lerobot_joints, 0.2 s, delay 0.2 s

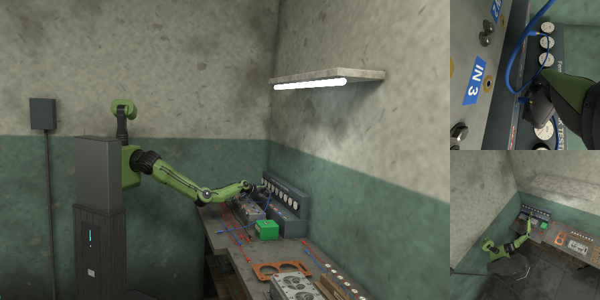R joints 33 45 58 -33 -24, 612 -682 920, 14 -85 -51, 98 7 17, 0, tips 12 38 105, 18 59 109, 7 46 62, -11 43 56. Torso joints 636. Base. Camera -1103 -1177 1513, 89 43 -16, 45 -89 5
{"j1.pos": 33.0, "j2.pos": 44.9, "j3.pos": 58.0, "j4.pos": -32.9, "j5.pos": -24.3, "grip.pos": 0, "thumb_x.pos": 12.0, "thumb_y.pos": 37.7, "thumb_z.pos": 105.1, "index_x.pos": 18.0, "index_y.pos": 59.3, "index_z.pos": 109.1, "middle_x.pos": 6.6, "middle_y.pos": 45.5, "middle_z.pos": 62.3, "ring_x.pos": -10.6, "ring_y.pos": 43.2, "ring_z.pos": 55.8, "t1.pos": 636.0, "forward.pos": 0.0, "left.pos": 0.0, "turn_left.pos": 0.0}

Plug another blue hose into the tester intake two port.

{"j1.pos": 37.4, "j2.pos": 43.1, "j3.pos": 51.3, "j4.pos": -33.6, "j5.pos": -31.0, "grip.pos": 0, "thumb_x.pos": 21.8, "thumb_y.pos": 62.6, "thumb_z.pos": 85.9, "index_x.pos": 25.3, "index_y.pos": 30.5, "index_z.pos": 86.6, "middle_x.pos": 6.6, "middle_y.pos": 45.5, "middle_z.pos": 62.3, "ring_x.pos": -10.6, "ring_y.pos": 43.2, "ring_z.pos": 55.8, "t1.pos": 635.2, "forward.pos": 0.0, "left.pos": 0.0, "turn_left.pos": 0.0}
